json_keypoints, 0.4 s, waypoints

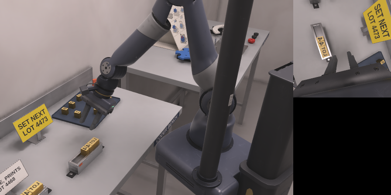R 355 314 93, 15 39 -91, 89 34 29, 34. Base. Camera -456 751 740, 65 -56 -51, -63 -77 4
{"arm": {"points": [336.9, 266.4, 202.1, 330.7, 304.6, 85.4, 379.1, 322.8, 101.3]}, "base": [0.0, 0.0, 0.000]}

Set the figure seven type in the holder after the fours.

{"arm": {"points": [438.1, 221.2, 205.7, 457.2, 209.9, 84.9, 502.6, 231.8, 101.7]}, "base": [-0.1, -0.1, 0.000]}
